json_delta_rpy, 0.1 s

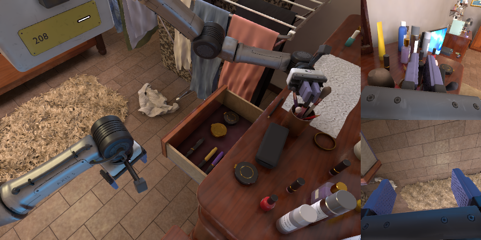R 391 -103 198, 0 0 -100, 0 -100 0, 94. L 658 392 310, 52 -84 16, -85 -53 -2, 12. Base. Camera 670 -190 782, -39 44 -81, 74 68 1

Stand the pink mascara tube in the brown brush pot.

{"left": {"position": {"x": 0.5, "y": -1.3, "z": -6.0}, "grip": 0.09}}
